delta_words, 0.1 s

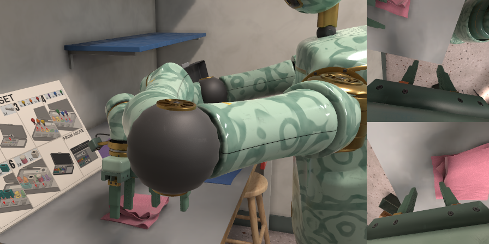R -140 422 795, -6 99 -15, 31 17 94, 54. L -28 339 662, 0 100 0, 95 0 -32, 45. Base. Camera 469, 0 27 96, 100 1 0

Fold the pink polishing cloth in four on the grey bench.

R right 9 up 10 away 28 tipaway 1 tipright 1 L right 0 B500500500
